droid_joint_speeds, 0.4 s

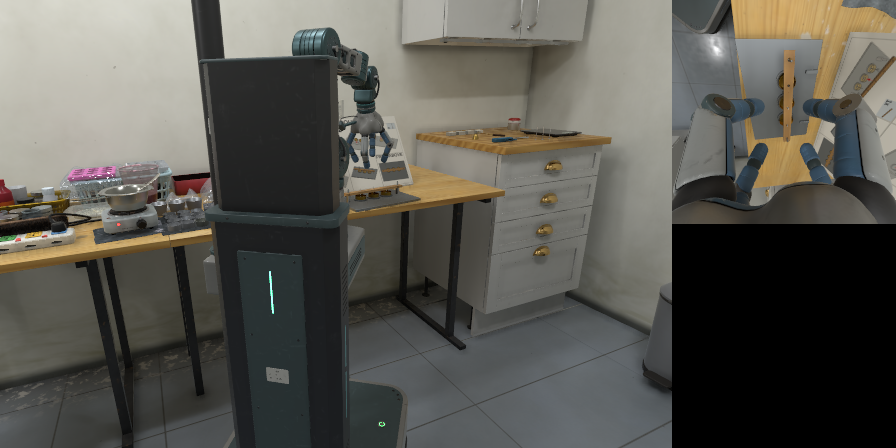R joints -8 22 -11 121 -3 56 -10, 546 -48 158, 24 -3 -97, 97 -2 24, 75, tips 0 -47 158, 46 0 157, 0 47 158, -47 0 158. Torso joints 449. Base. Camera -870 -289 391, 92 24 -31, 24 -97 -2

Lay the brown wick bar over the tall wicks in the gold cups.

[0.05, 0.14, -0.92, 0.51, -0.22, -0.08, 0.03, 0.28, 0.000, -0.052, 0.000, 0.052, 0.000, 0.000, 0.000, 0.051, 0.000, -0.052, 0.000, 0.000, 0.000, 0.000, 0.000, 0.000]
